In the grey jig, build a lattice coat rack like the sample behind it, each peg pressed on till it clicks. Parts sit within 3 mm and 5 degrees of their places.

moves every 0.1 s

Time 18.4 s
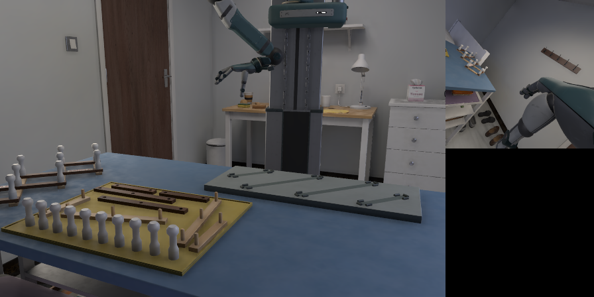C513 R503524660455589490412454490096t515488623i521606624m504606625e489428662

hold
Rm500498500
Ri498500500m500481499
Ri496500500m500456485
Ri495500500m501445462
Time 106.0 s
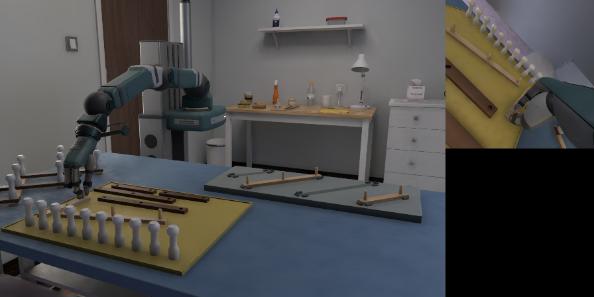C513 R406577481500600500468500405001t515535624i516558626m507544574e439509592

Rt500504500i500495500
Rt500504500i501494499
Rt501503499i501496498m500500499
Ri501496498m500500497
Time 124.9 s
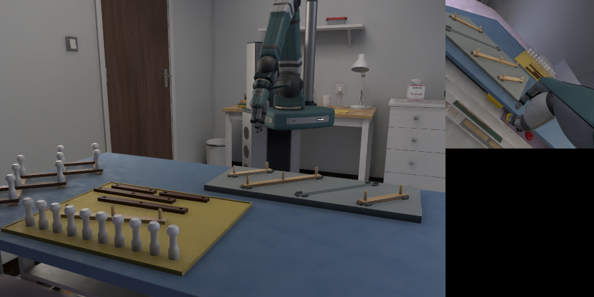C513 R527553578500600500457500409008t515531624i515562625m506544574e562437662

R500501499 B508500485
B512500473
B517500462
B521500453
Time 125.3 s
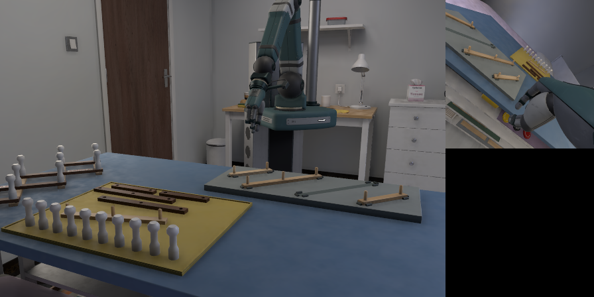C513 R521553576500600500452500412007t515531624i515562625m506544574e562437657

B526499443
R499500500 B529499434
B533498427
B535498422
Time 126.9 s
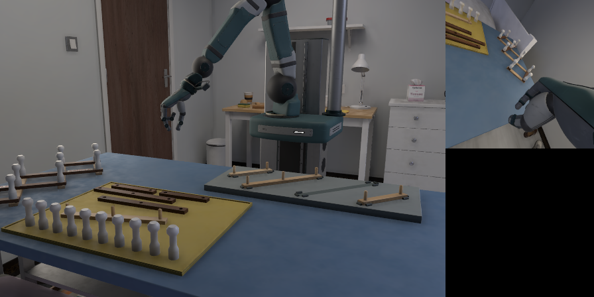C513 R450553588500600500403500475007t515531624i515562625m506544574e537437615

B512499476
R501500500 B507499487
R501500500
hold
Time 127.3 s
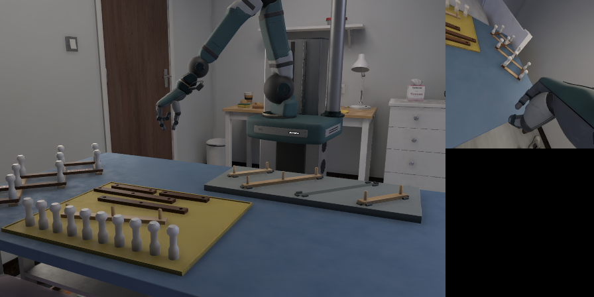C513 R446553590500600500402500479007t515531624i515562625m506544574e534437613

hold
hold
hold
R493500490500498500500 B500500500
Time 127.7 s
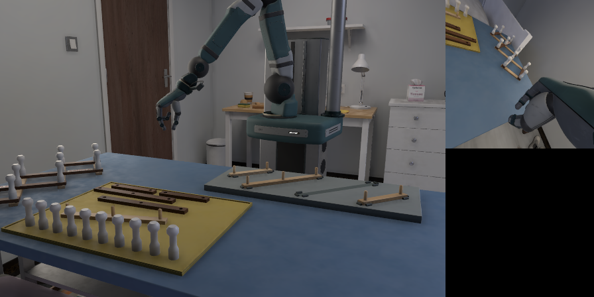C513 R446553590500600500402500479008t515531624i515562625m506544574e534437613

R485500479500496500500
R478500468500493500500
R475500460500492500500
R475500454500491500500
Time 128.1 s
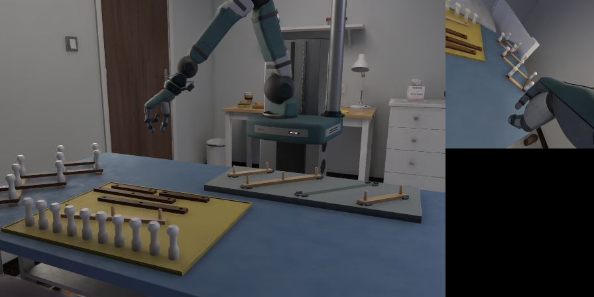C513 R437553576500600500405500469007t515531624i515562625m506544574e526440609

R476500449500491500500
R478500446499491500500
R480500445499491501500
R483500444499491501500
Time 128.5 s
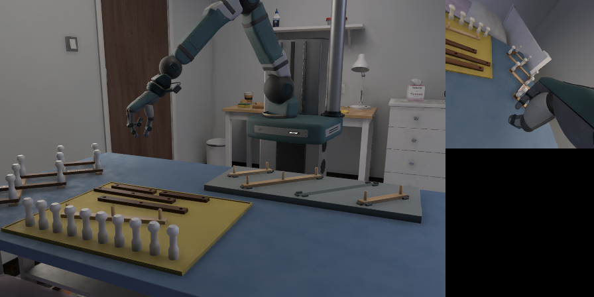C513 R427553554500600501410500457007t515531624i515562625m506544574e515444601

R486500443499491500500
R489500443499492500500
R491500443499492500500
R493500442499492501500
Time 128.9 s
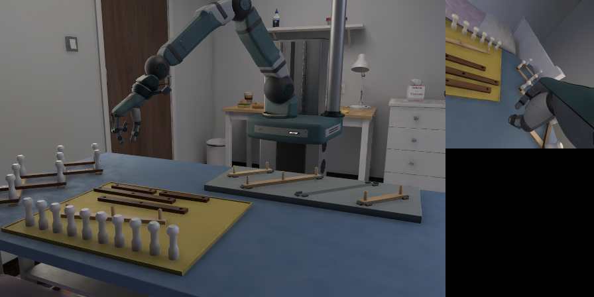C513 R423553531501600500416501446007t515531624i515562625m506544574e507451591

R495500442499492501500
R498500442500492500500
R500499442500492500500
R502500443499492501500
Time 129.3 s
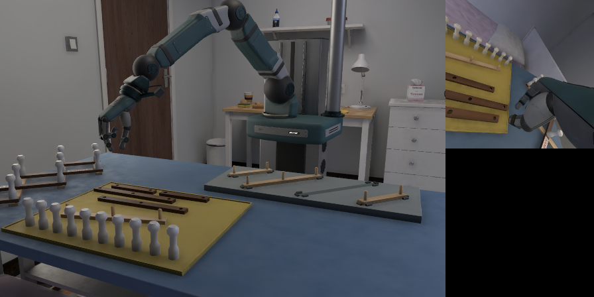C513 R421553507501600501423501437007t515531624i515562625m506544574e502459579

R504500443499493501500
R507500443499493500500
R509500443500493500500
R511500443500492500500
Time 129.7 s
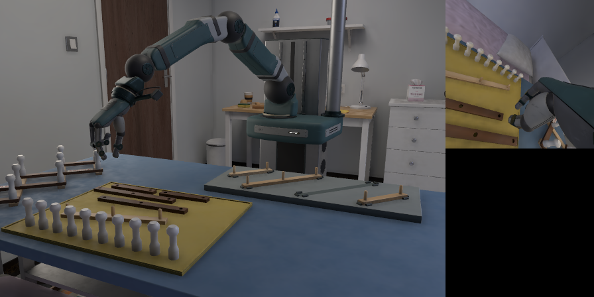C513 R424553484501600501430501429007t515531624i515562625m506544574e500470568

R512500443499493501500
R514502444499493501500
R516506446499493500500
R516516452499494500500
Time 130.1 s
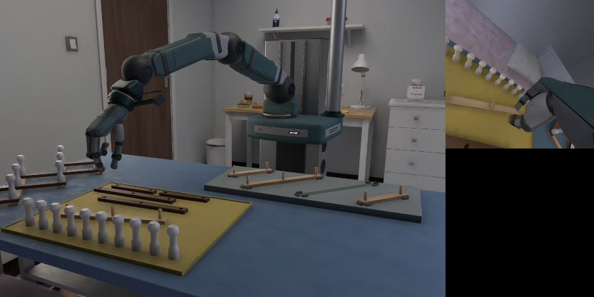C513 R430555461501600501438501422007t515531624i515562625m506544574e499487555

R514525459499495500500
R509531474
R504531489
R501523497499499501500
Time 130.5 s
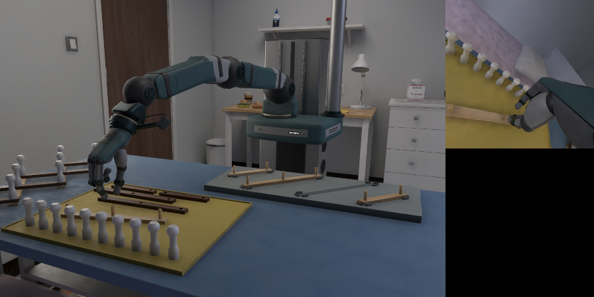C513 R433568452501600500441501420007t515531624i515562625m506544574e499505548

R500515499
R500508499
hold
hold
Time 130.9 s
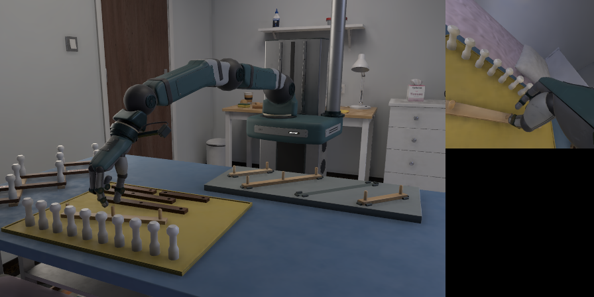C513 R433571452500600500441500419007t515531624i515562625m506544574e499506548

hold
hold
R500505501
R500511502
R500513502
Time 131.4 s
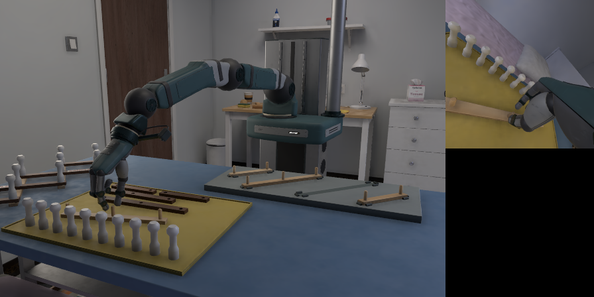C513 R433574452500600500441500419007t515531624i515562625m506544574e499506548

R500511501
R500508500
R500505500
R500503500
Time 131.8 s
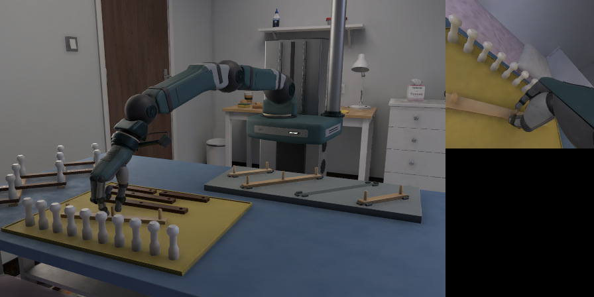C513 R433577452500600500441500419007t515531624i515562625m506544574e499508548

R500501500
hold
Rt500505500i501495500
hold
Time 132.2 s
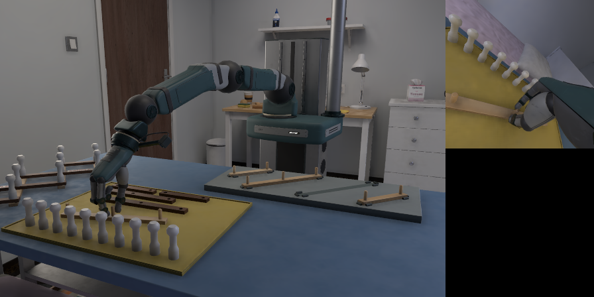C513 R433577452500600500441500419004t515533625i516560626m506544574e499508548

Rt500505500i501495500
Rt500505500i500495500
Rt500505500i500495500
Rt500501499i500498499
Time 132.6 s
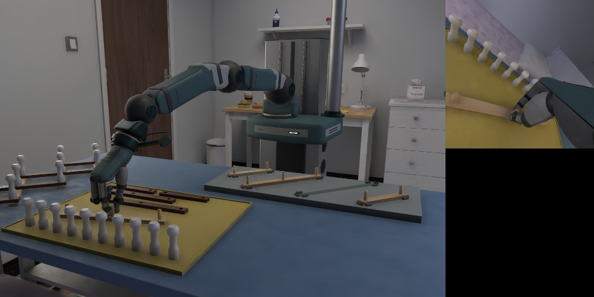C513 R433577452500600500441500419000t515537625i516556626m506544574e499508548

Rt500504498i501496498m500500499
Rm500500497
Rt500506499i500495499
R500498500i500495499m500500497
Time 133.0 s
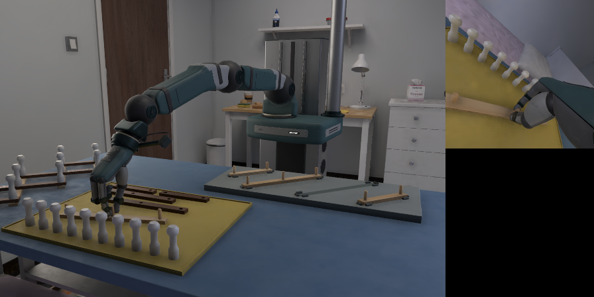C513 R433577452500600500441500419000t515537624i516556626m506544571e499508548

R500496500
R500493500m500500498
R500491500
R500489500
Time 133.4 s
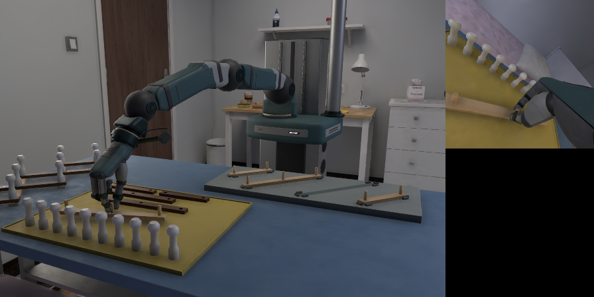C513 R433574452500600500441500419000t515537625i516556626m506544569e499507548

R500487500
R500484500
R500483500
R500482500
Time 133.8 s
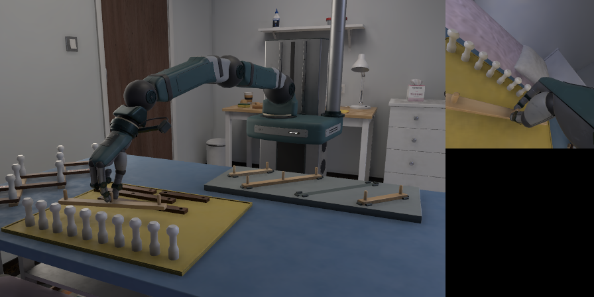C513 R433567452500600500441500419000t515537625i516556626m506544569e499504548

R500483500
R500486500
R500491500
hold
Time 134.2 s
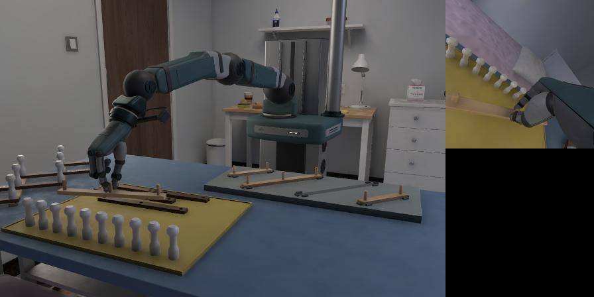C513 R433562452500600500441500419000t515537625i516556626m506544569e499502549

hold
hold
R500491500
R499481501
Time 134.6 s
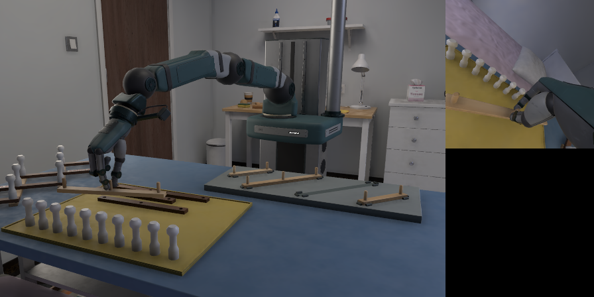C513 R433560452500600500441500419000t515537625i516556626m506544569e499502549

R495473508500501500500
R490473517500503500500
R484479531500505500500
R479487542500507500500
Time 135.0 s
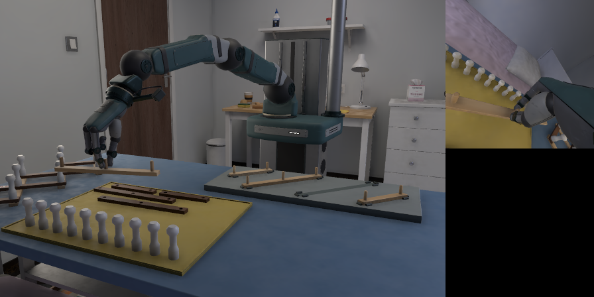C513 R428551461500600500437500422000t515537625i516556626m506544569e499491553

R476493550500508500500
R476497553500508500500
R478499555500508500500
R479500555500508500500
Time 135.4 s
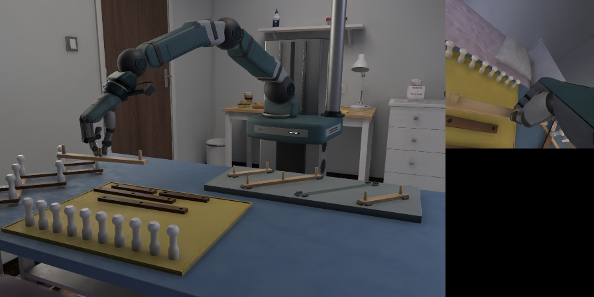C513 R419549483500600499428499430000t515537625i516556626m506544569e498475565

R481500556500508500500
R483500556500509500500
R485499557500509499500
R487499558500509499500
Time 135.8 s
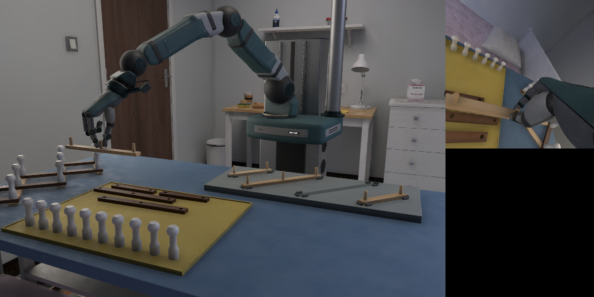C513 R412549506500600498420499440000t515537625i516556626m506544569e498465576

R489500559500509500500
R492500559500509500500
R494500559500509500500
R496500558500509500500
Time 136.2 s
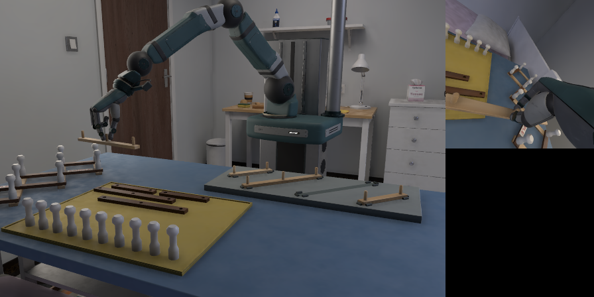C513 R410549530499600498413498451000t515537625i516556626m506544569e501457587

R498500559500509500500
R500500560501509500500
R503500560500510499500
R506500559500510499500
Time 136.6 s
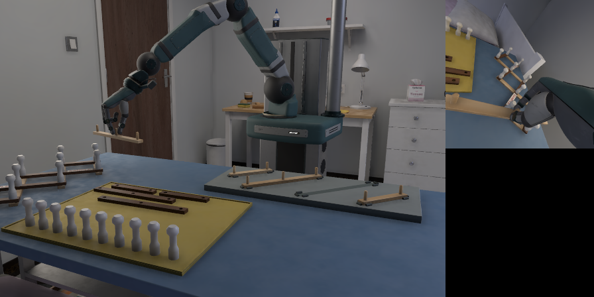C513 R411549555499600497407498464000t515537625i516556626m506544569e505451597

R509499558500510500500
R511499558500510500500
R512500555500510500500
R513500551501509500500
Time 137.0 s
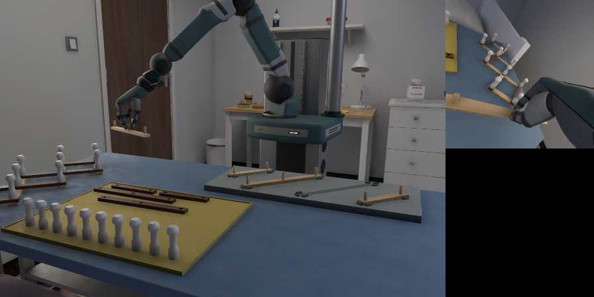C513 R416549577498600497402498478000t515537625i516556626m506544569e511445606

R513500543501508500500
R511500535500506500500
R509500527500505500500
R507500520501504499500
